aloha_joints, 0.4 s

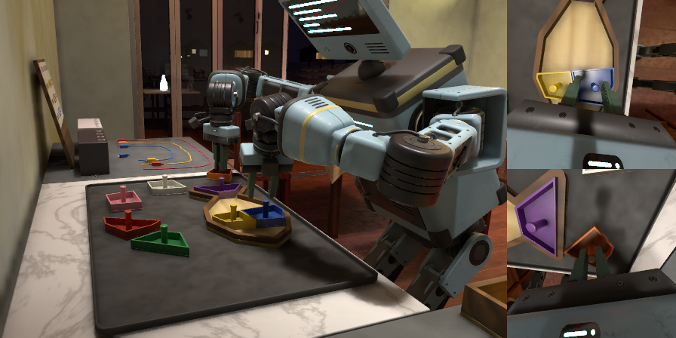R joints 137 47 -102 112 -80 86 -141, 476 -217 73, 0 0 -100, 41 -91 0, 14. L joints 115 40 -76 111 99 -81 -26, 466 93 84, -4 -38 -93, -99 12 0, 38. Torso joints 356. Camera 809 984 379, -33 -91 -25, -94 34 2
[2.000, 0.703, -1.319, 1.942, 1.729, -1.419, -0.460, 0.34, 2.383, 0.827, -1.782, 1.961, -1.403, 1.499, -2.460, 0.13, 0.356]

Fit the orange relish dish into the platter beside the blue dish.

[2.110, 0.564, -1.313, 1.597, 1.711, -1.400, -0.306, 0.34, 2.491, 0.600, -1.747, 1.886, -1.260, 1.521, -1.956, 0.00, 0.356]
